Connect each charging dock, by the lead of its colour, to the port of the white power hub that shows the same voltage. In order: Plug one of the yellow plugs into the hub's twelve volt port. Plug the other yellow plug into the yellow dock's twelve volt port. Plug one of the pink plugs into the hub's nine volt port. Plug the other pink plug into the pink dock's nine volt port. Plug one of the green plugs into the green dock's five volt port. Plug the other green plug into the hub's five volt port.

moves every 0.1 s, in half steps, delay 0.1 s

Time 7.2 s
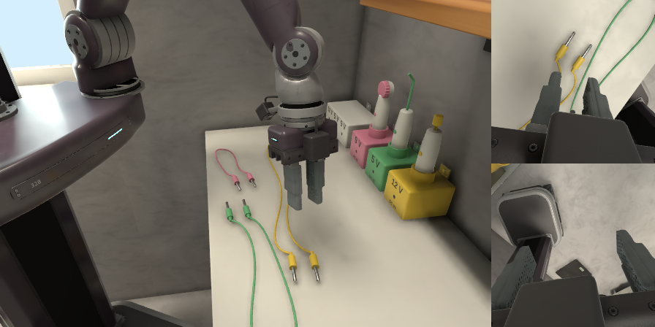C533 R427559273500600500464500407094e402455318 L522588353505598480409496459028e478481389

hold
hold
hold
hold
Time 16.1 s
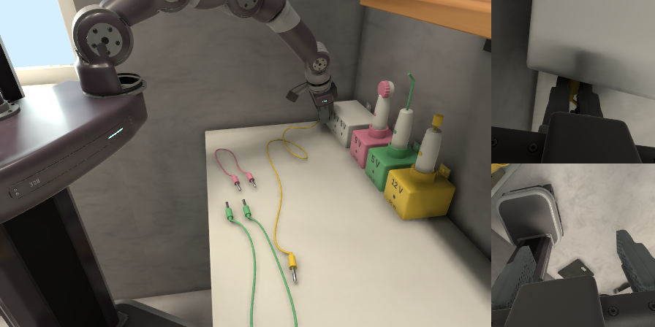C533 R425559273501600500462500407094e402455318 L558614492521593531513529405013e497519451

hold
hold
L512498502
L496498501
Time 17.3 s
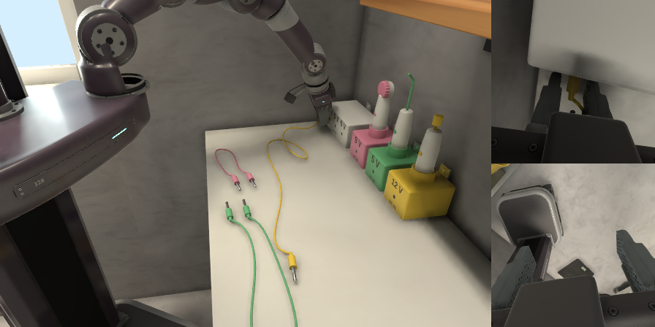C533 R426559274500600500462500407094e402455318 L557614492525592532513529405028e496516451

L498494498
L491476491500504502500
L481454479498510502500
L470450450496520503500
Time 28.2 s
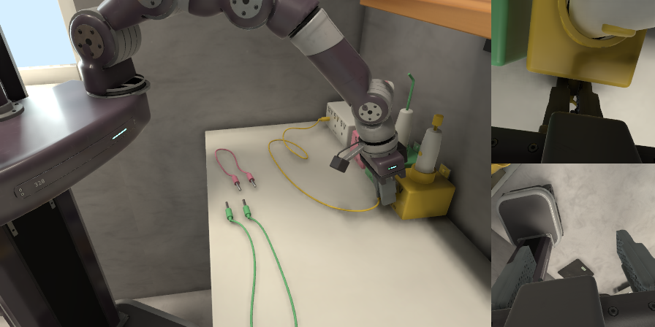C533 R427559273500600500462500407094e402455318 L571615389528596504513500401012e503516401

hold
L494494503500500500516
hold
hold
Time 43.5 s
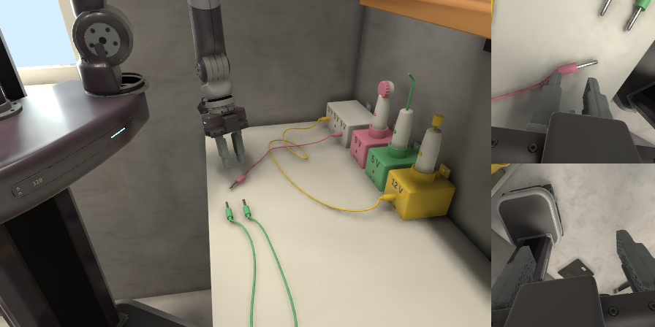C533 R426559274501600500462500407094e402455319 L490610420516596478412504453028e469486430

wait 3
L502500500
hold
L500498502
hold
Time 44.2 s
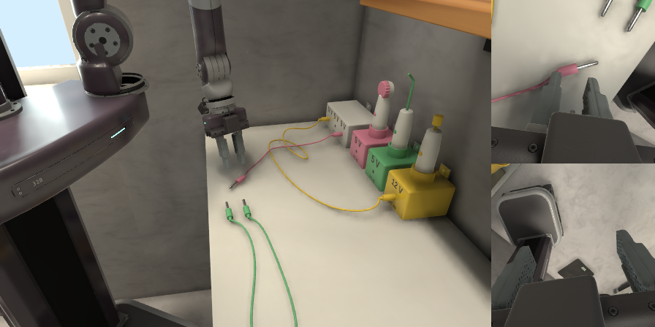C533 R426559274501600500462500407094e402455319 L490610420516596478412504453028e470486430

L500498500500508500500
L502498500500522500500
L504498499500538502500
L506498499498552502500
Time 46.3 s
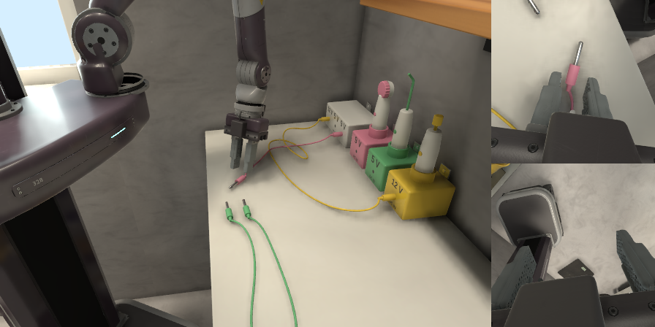C533 R426559274501600500462500407094e402455319 L494614421484596476417500555028e492491433

L498526500500506500500
L498524500
L498514500
hold
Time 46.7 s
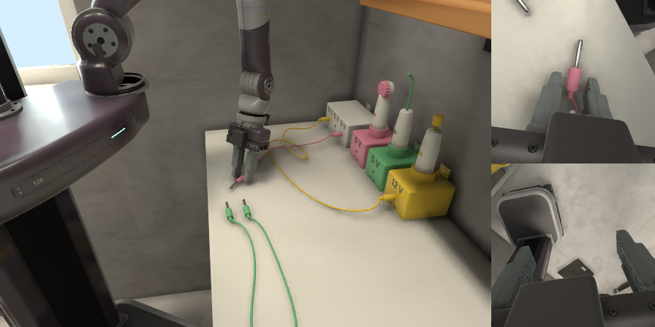C533 R426559274501600500462500407094e402455319 L494620421482596477420500560028e495497433

hold
L498500500500500500472
hold
hold
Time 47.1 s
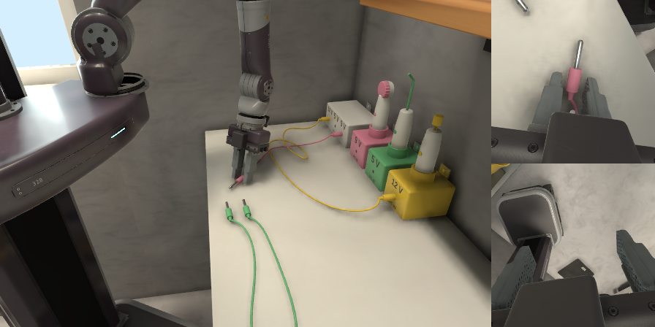C533 R426559274501600500462500407094e402455319 L494621421482596477420500560013e495497433

hold
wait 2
L500478500502488498500
L502458502501474496500
L508448503503458493500
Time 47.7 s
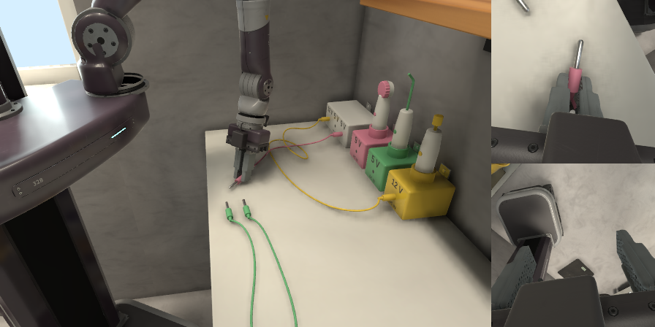C533 R427559274500600500462500407094e402455319 L494619421484596476418500558013e494496433

L515450506503444493500
L533462515505438491500
L548474525505438491500
L559486532505438491500
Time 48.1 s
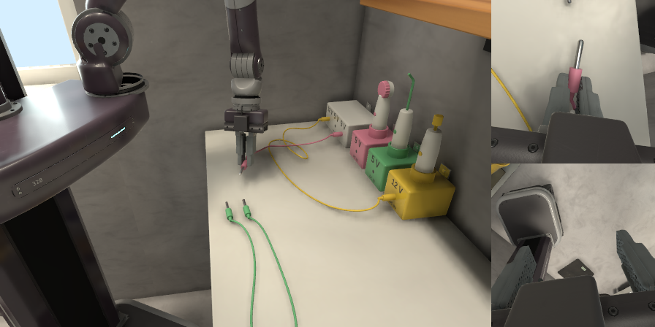C533 R426559274501600500462500407094e402455319 L498610423498597476403504523013e486486434

L562492535505438491500
L557496534505438491500
L555496532507438491500
L555496532507438491500
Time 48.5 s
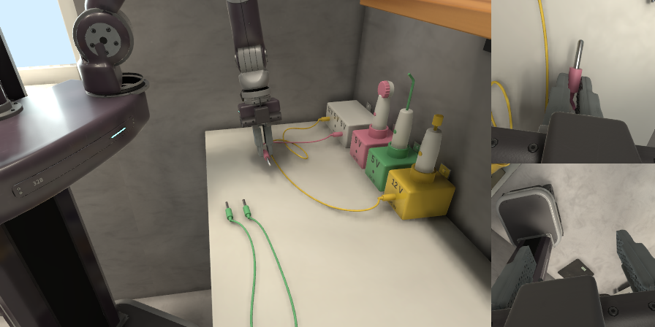C533 R426559274500600500462500407094e402455319 L511608430514597482403510478013e484485435

L559496534505438491500
L564498537505438491500
L564500539507438491500
L569500541507438491500
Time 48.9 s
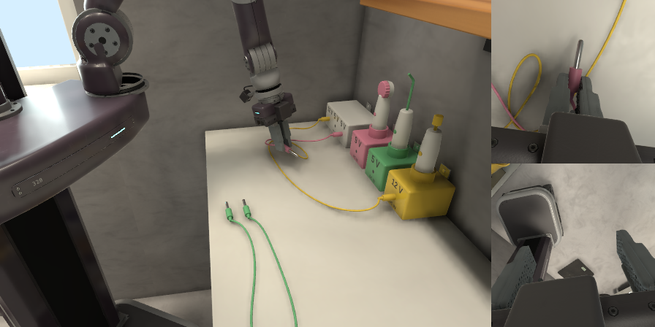C533 R426559274501600500462500407094e402455319 L523608437525597495424517437013e485487434

L571500542507438491500
L573500542507438491500
L571500542506440489500
L556498534505452491500
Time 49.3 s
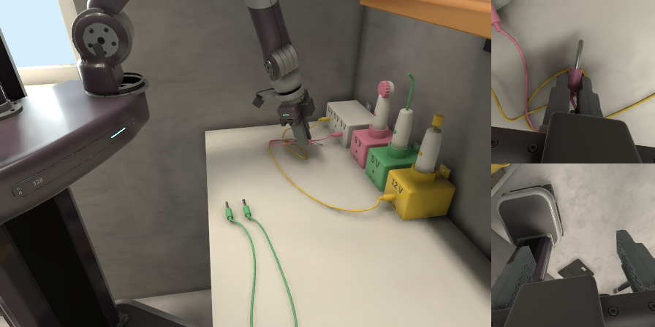C533 R426559274501600500462500407094e402455319 L538608446530595512461524411013e490492433

L538498525503464493500
L518498512504480497500
hold
L500496500
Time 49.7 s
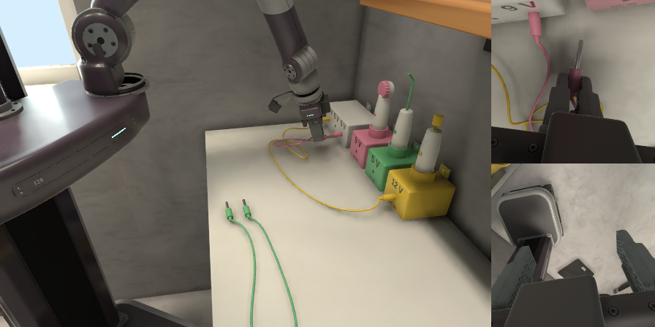C533 R427559274501600500462500407094e402455319 L547609451529593523488527404013e494496431

hold
hold
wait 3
L496496501
hold
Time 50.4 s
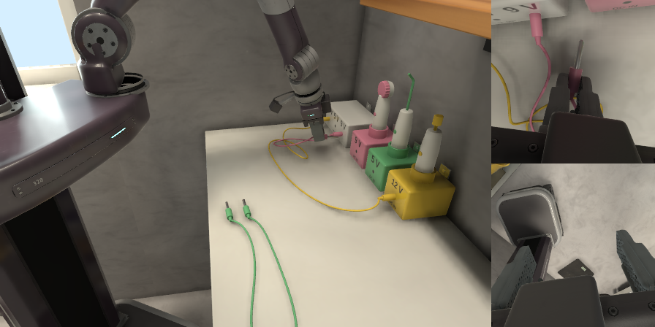C533 R426559274500600500462500407094e402455319 L547608451529593523488528405013e494496431

hold
hold
L506506483500492498500
L515516463501482496500e512522470
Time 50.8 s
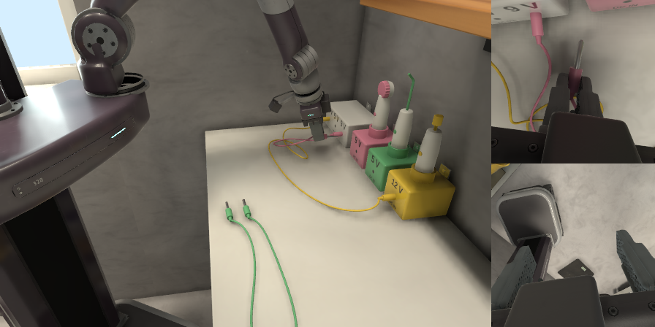C533 R426559274500600500462500407094e402455319 L547608451529593523489528405013e494496431

L519520451501476494500e518528457
Re504496497 L519520449501474494500
L520516457501478496500
L522512469501484496500
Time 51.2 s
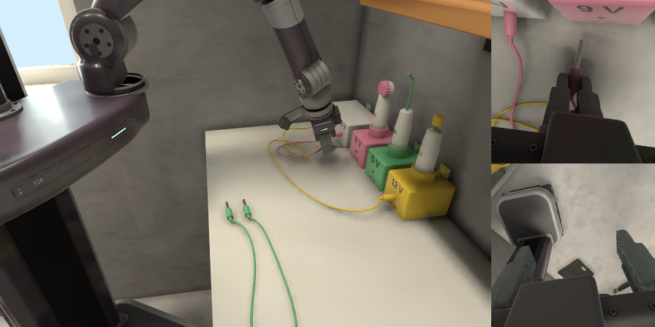C533 R427559273500600500462500407094e402455319 L551613441527592530507529404013e497501423

L522508483500492498500
L522500497
L523498503
L525498502
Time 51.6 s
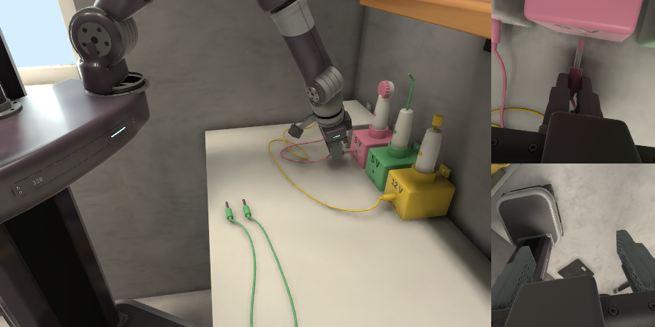C533 R426559274501600500462500407094e402455319 L556614438526591531512529405013e500505420

L525498504
L525498504
L525496504500500498500
L531496504
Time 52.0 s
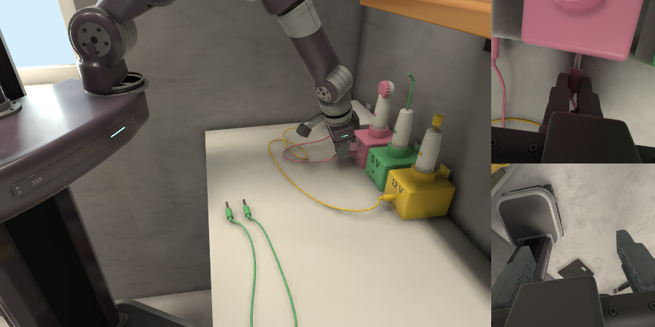C533 R426559273501600500462500407094e402455319 L560615439525592531512529405013e503507420

L531496506
L533496505
L535496505
L537496507
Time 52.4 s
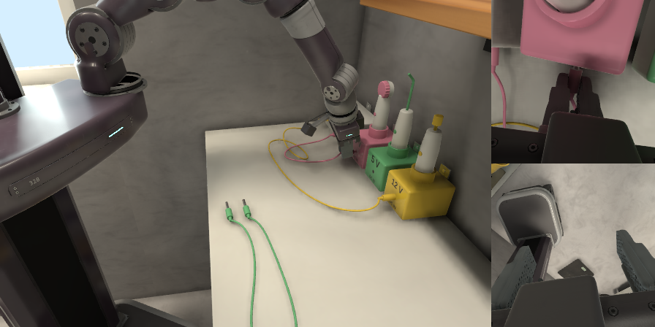C533 R425559273501600500462500407094e402455318 L563614439524592531512529405013e504509420

L535496507
L533496505
L531496506
L531496506
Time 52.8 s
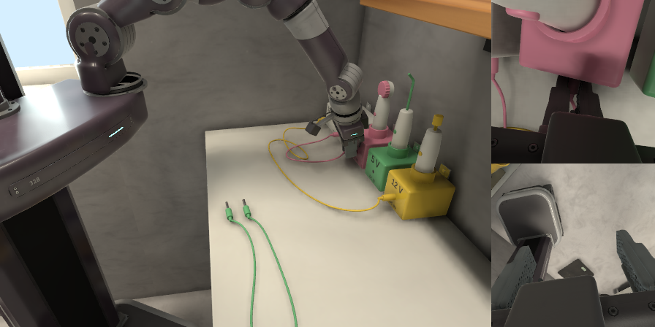C533 R425559273501600500462500407094e402455318 L565614439523592531512529405013e505511421

hold
hold
L513496504
L498498500
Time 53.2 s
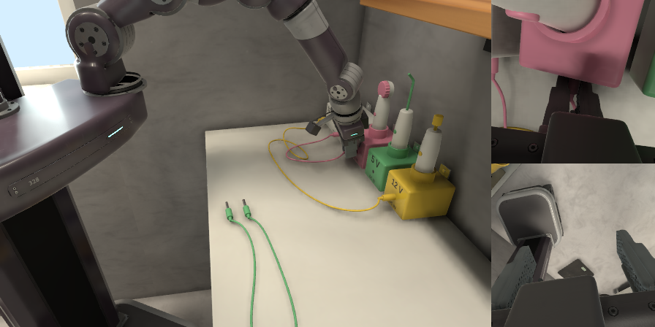C533 R425559273501600500462500407094e402455319 L565614439523592531512528405013e505511421

L494498501
hold
L494496501
hold
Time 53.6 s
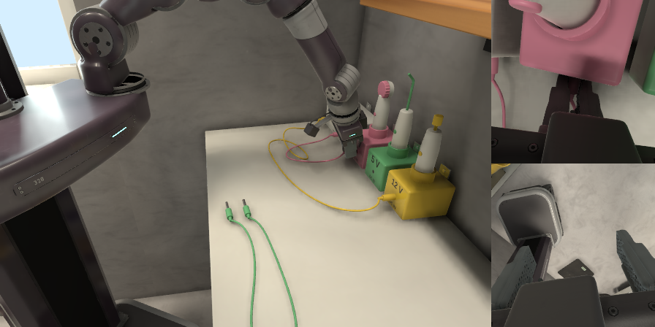C533 R427559274500600500462500407094e402455319 L565614439526591531512529405013e504509420

L494496501500500500515
hold
hold
hold
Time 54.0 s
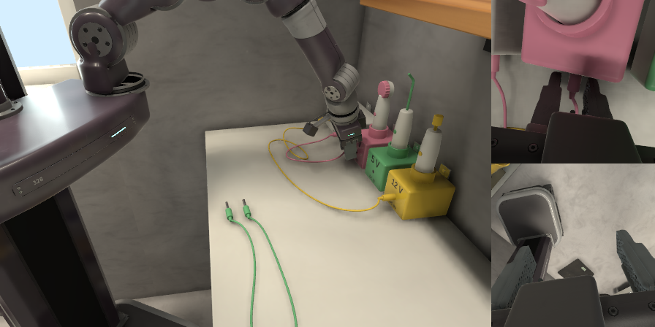C533 R426559274501600500462500407094e402455319 L564614439526592531512528405028e504509421

L500496498500500498500
L493480493500496498500
L484460486499490496500
L471454480495482493500
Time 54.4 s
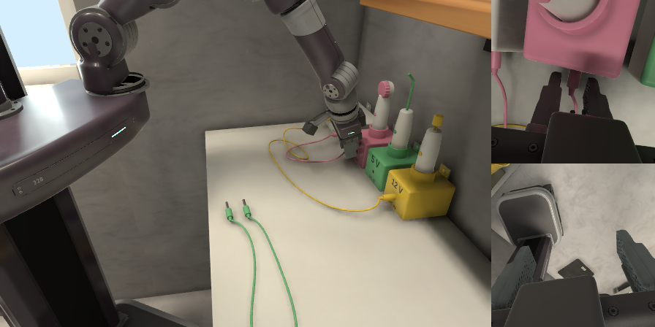C533 R427559274500600500462500407094e402455319 L563612438527591531515528405028e503507420

L459458472492472487500
L448472463492466487500
L439486454490466487500
L434494451490466487500
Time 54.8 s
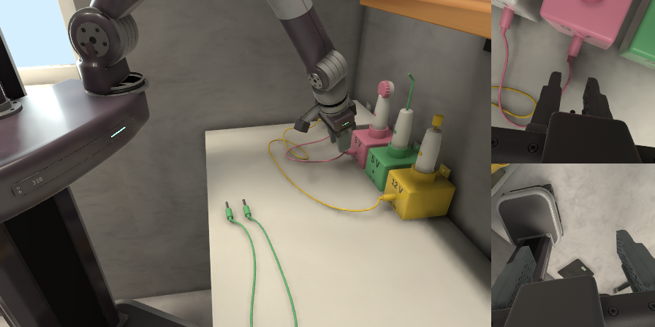C533 R426559274500600500462500407094e402455319 L555604431529590532536521409028e497498416

L437496453490466487500
L441498458490466487500
L444500460490464487500
L446500461492464487500
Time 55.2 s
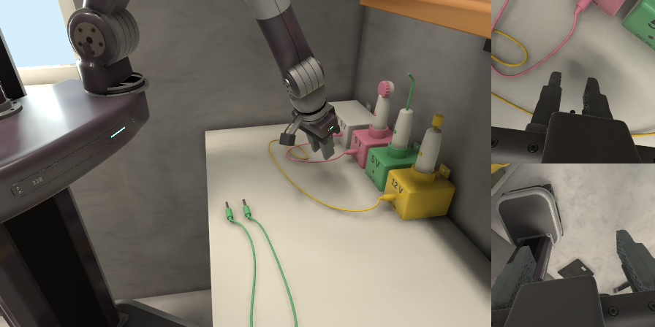C533 R426559273500600500462500407094e402455319 L542604422530589533559510420028e488494410

L444500460492466487500
L441502458491466491500
L439504458492464497500
L439506458492462501500
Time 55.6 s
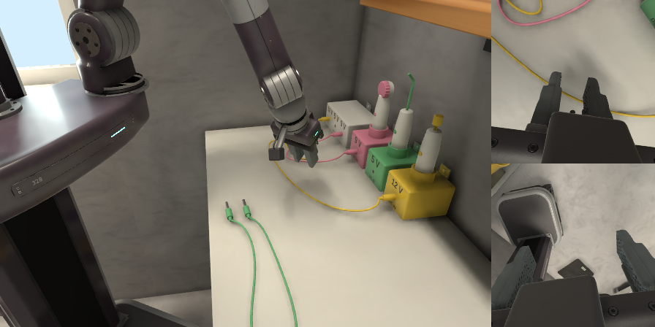C533 R426559273500600500462500407094e402455318 L531604413529589536578500437028e481494404

L437508459491462505500
L435508455491462505500
L433508453491464505500
L430510452491464505500
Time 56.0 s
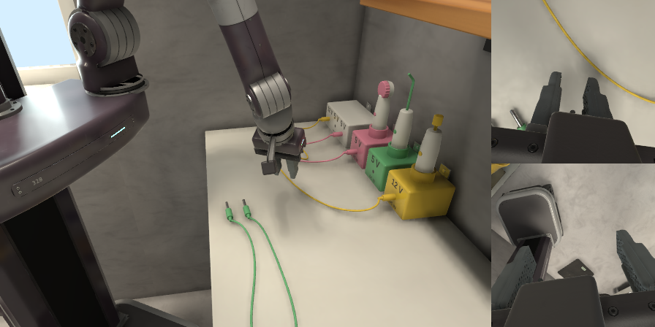C533 R426559273500600500462500407094e402455319 L518606403517591537592499461028e477493397

L430512452491464507500
L432512451493462507500
L435512453493464505500
L446510463493470505500
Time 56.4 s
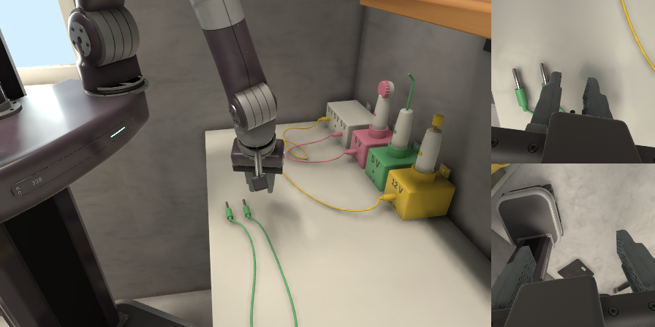C533 R426559273500600500462500407094e402455319 L504608392504594535599500487028e474493391

L462508475493478505500
L480504487
hold
hold
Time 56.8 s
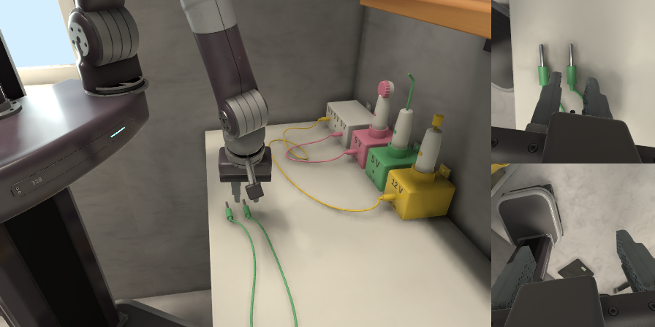C533 R426559273501600500462500407094e402455319 L497609387498595532600502499028e473493388

hold
hold
L498506500500492498500
L498516500498484498500
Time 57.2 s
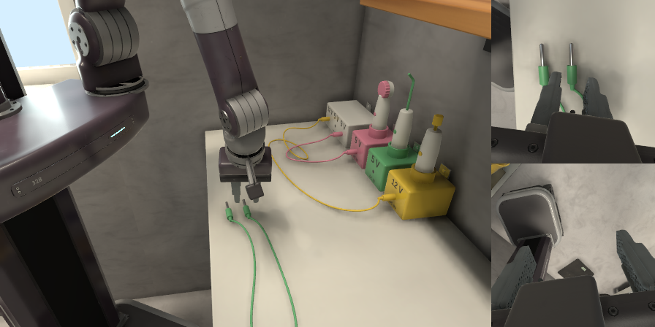C533 R426559273501600500462500407094e402455318 L497610387498595532600502500028e473493388

L500524500496478499500
L500526500497476496500
L500526500497480496500
L498526500498488498500
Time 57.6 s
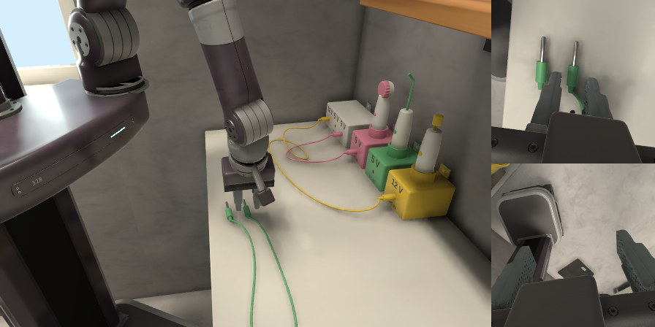C533 R426559273501600500462500407094e402455319 L497615387495595530599501516028e475497388

Re500502500 L498526500e515518492
L498524502
L498514502
hold
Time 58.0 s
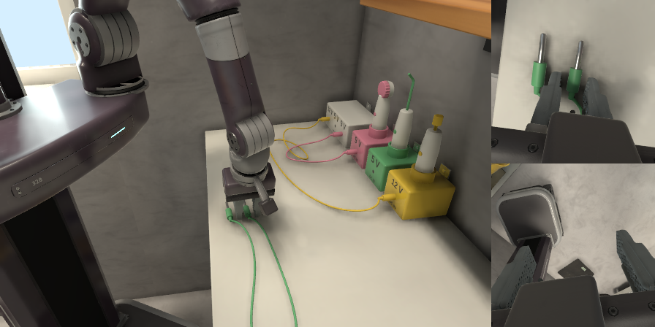C533 R426559273501600500462500407094e402455319 L497620387494596529598500519028e478501386

hold
L498498500500500498472
hold
hold
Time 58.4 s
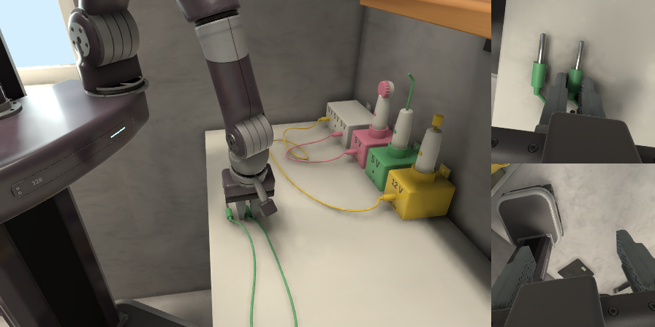C533 R426559273501600500462500407094e402455319 L497620387495596529598500519013e478502386

L500500502
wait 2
L498476502501508506500
L503452504499518510500
L516442514501534518500
